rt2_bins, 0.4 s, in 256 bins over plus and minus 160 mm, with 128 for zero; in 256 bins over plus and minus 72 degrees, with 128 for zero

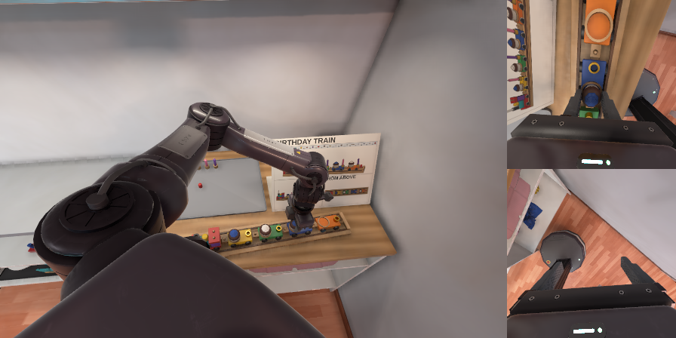R 264 -362 272, 0 0 -100, 0 -100 0, 110. L 452 157 63, 0 0 -100, -60 -80 0, 36. Base. Head 42 48. Camera 113 52 721, 49 45 -74, 67 -74 0

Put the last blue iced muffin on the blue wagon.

0 128 128 128 128 128 128 0 128 128 128 129 129 128 128 128 128 128 128 128
